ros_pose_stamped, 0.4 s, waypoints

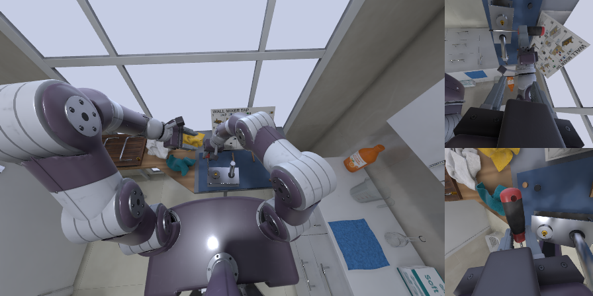R 430 41 211, 2 40 -92, 5 -92 -39, 27. L 377 83 423, 19 -65 -74, 96 -5 29, 54. Base. Camera 12 -5 930, 53 -5 -84, -9 -100 0
right_pose: {position: {x: 0.4297, y: 0.0406, z: 0.2106}, orientation: {x: -0.979, y: -0.023, z: -0.014, w: 0.201}}
right_gripper: {position: 0.0273}
left_pose: {position: {x: 0.3773, y: 0.0827, z: 0.4228}, orientation: {x: 0.710, y: 0.604, z: -0.147, w: 0.330}}
left_gripper: {position: 0.0543}
base: {forward: 0.0000, left: 0.0000, turn_left: 0.000}

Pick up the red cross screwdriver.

right_pose: {position: {x: 0.4197, y: 0.0274, z: 0.2526}, orientation: {x: -0.929, y: -0.261, z: -0.104, w: 0.242}}
right_gripper: {position: 0.0159}
left_pose: {position: {x: 0.3797, y: 0.0817, z: 0.4271}, orientation: {x: 0.689, y: 0.623, z: -0.163, w: 0.333}}
